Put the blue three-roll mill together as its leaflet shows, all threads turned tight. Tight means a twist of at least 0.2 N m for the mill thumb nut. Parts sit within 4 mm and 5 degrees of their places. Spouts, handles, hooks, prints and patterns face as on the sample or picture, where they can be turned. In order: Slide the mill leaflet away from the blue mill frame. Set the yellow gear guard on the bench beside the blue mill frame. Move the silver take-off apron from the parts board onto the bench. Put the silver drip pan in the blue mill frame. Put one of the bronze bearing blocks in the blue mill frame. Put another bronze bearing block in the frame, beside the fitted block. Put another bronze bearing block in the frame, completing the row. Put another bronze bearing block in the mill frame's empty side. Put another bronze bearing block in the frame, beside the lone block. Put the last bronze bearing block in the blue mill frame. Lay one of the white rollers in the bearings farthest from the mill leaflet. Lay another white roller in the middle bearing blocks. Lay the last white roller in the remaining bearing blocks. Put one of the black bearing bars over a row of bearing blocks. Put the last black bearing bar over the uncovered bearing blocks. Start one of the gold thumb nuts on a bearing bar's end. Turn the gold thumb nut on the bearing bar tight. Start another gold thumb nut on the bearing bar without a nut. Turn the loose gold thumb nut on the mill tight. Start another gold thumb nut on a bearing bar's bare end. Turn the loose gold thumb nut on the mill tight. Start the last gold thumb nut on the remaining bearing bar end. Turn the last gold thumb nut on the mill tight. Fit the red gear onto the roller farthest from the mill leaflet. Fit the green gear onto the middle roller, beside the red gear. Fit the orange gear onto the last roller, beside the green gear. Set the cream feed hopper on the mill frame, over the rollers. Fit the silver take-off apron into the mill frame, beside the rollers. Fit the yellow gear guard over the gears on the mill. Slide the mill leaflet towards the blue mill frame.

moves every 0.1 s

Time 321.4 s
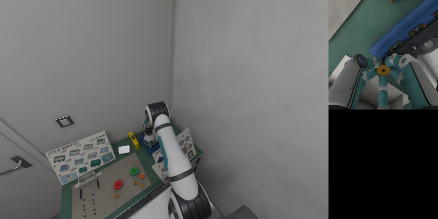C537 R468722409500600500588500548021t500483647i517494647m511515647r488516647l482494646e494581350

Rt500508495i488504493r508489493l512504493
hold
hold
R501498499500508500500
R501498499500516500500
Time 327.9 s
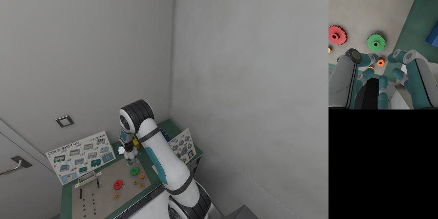C537 R439712362503600500600497500038t500473646i526491647m516522647r484521646l475492647e478564324

R481499467500482500500
R481499467500482499500
R480500467499481499500
R481502468499482500500
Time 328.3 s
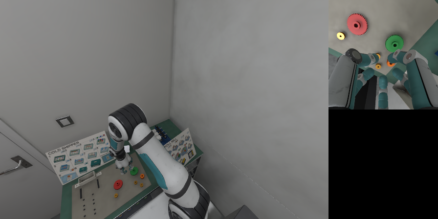C537 R430712347504600501596496529038t500473646i526491647m516522647r484521646l475492647e472563316

R483508470499482500500
R484514472499482500500
R485521475498482500500
R487526477498482499500
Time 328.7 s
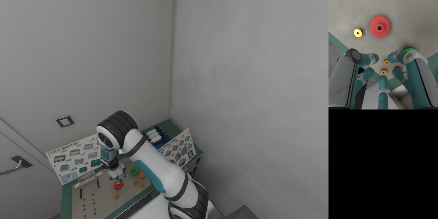C537 R422719335505600501584496555038t500473646i526491647m516522647r484521646l475492647e464567311

R488529478499482499500
R488529478499481500500
R488528478499481500500
R488528478499482500500
